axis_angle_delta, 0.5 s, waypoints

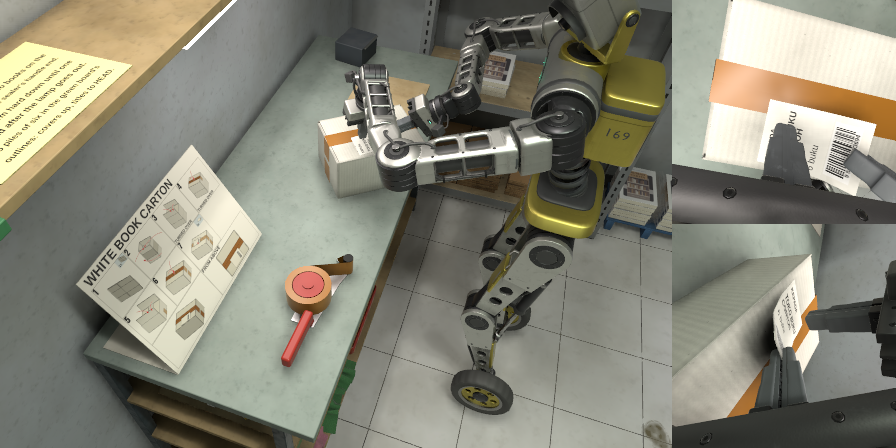R 433 -3 170, 81 24 -54, 44 37 82, 0. L 501 42 171, 17 -20 -97, -76 -65 0, 0. Base. Camera 130 1109 1082, 26 -61 -75, -92 -39 0

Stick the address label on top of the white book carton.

right position: -0.3 -0.2 -0.8; rotation: 0.12 -0.31 -0.94 0.5; gripper: 1.4
left position: 0.0 0.1 -2.7
base: 0.0 0.0 0.0
